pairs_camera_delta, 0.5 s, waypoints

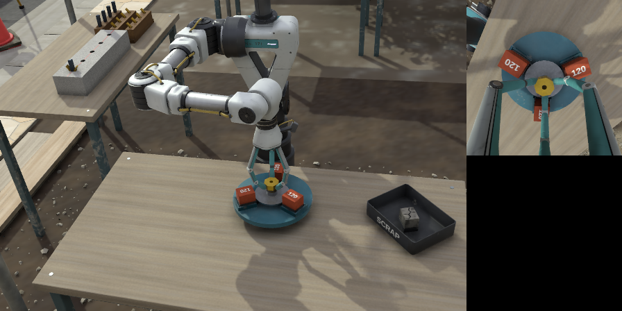R 110 81 1614, 10 81 58, -17 59 -79, 32, tips 0 -23 198, 19 13 199, -18 12 199. Base. Camera 1125, -9 -80 -59

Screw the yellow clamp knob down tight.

position x=+1 y=+0 z=-2 rotation rx=+7.0 ry=+56.1 rz=+39.9 grip=+20 thumb thumb_x=+0 thumb_y=+43 thumb_z=-19 index index_x=-50 index_y=-34 index_z=-31 middle middle_x=+49 middle_y=-34 middle_z=-30 | base forward=+0 left=+0 turn_left=+0.0
